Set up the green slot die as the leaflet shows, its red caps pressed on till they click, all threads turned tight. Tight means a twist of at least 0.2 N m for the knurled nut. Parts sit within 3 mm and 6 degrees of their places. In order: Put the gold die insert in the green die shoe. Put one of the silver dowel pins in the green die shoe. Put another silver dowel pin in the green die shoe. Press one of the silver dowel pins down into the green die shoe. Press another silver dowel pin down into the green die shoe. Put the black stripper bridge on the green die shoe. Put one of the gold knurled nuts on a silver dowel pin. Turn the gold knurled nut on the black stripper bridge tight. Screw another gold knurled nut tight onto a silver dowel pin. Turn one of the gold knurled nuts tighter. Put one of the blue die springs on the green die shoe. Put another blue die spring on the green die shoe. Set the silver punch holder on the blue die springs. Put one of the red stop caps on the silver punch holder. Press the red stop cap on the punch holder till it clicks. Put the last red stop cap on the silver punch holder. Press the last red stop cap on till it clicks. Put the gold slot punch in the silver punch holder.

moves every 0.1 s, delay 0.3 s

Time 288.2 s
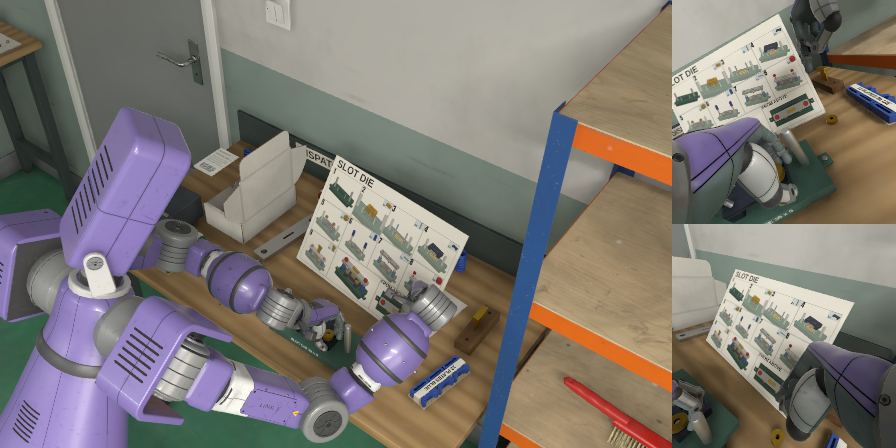C542 R527815520464592517540499592000t521544580i518547624m506543574r490540566e482804450 L488837521515599498438507422030t515475624i524433625m507428626r490460566e402786544

L487500514t494494499i500499500
L481502502t492490498
L478504486t493487498e492506504
L492503480t498494499e502503495
L509501484t501501500e512500488
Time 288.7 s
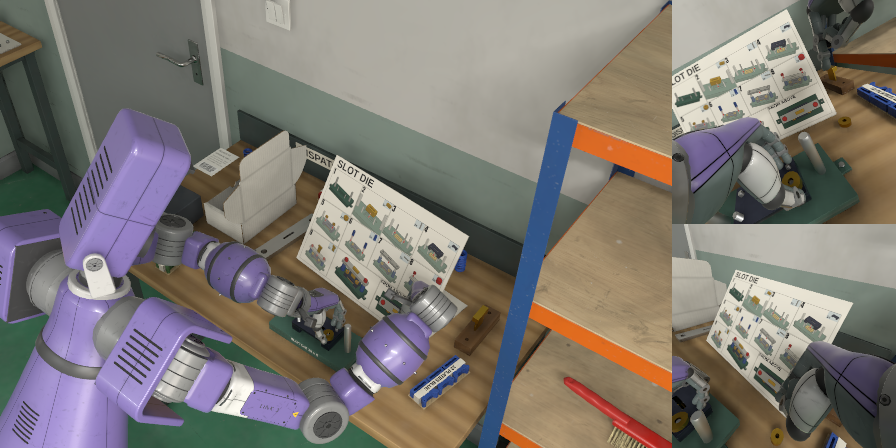C542 R527815519464592518540498592000t521544580i518547624m506543574r490540566e482804450 L486836528515599497438507422037t519484626i524432625m507431625r490460566e398786549

L515501482t502503501i500506500
L514501483i500509499
L517499499m500505498
L518498519i500501499m500509497
L506497522i500499500
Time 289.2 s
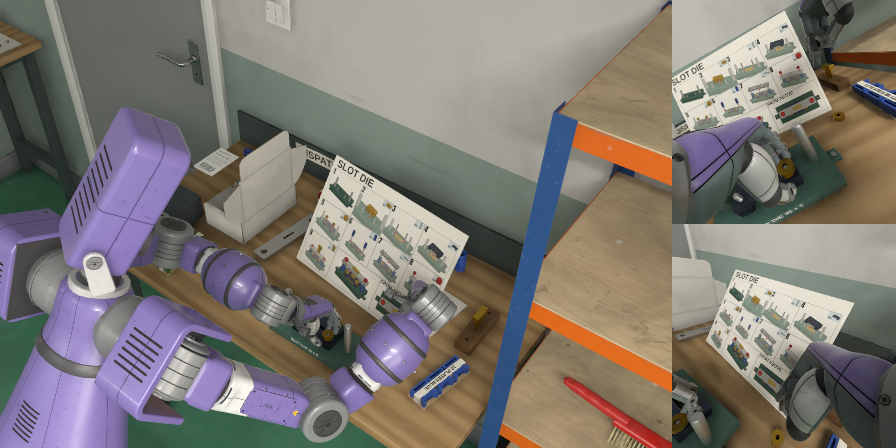C542 R527815520464592517540499592000t521544580i518547624m506543574r490540566e482804450 L485837522515599498439508421032t514474624i524427626m506426627r490460566e400787546

L492499514i500498501m500501501e491497512
L488500513m500499501e489498513
L490500516t494494499e490498512
L494500514t492491498
L498500509t493486498
